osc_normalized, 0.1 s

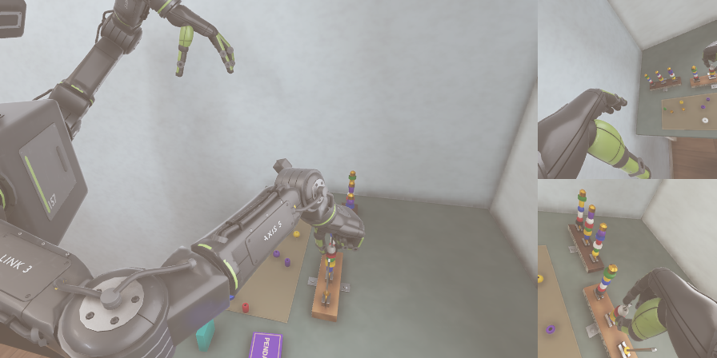R 626 -168 113, -3 17 -98, 99 17 0, 10, tips 15 29 124, 15 65 125, 6 44 74, -10 41 65, -21 40 59. L 425 141 438, 0 0 -100, -100 0 0, 96, tips 15 12 123, 21 -106 124, 4 -106 125, -13 -107 122, -28 -104 102. Base. Camera 393 -632 544, 19 86 -47, 97 -24 -4

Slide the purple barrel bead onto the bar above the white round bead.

[0.000, 0.000, 0.062, 0.000, 0.000, 0.000, 0.78, 0.000, 0.000, 0.000, 0.000, 0.000, 0.000, 0.000, 0.000, 0.000, 0.000, 0.000, 0.000, 0.000, 0.000, 0.000, 0.000, 0.000, 0.000, 0.000, 0.000, 0.000, -1.00, 0.000, 0.000, 0.000, 0.000, 0.000, 0.000, 0.000, 0.000, 0.000, 0.000, 0.000, 0.000, 0.000, 0.000, 0.000, 0.000, 0.000, 0.000]
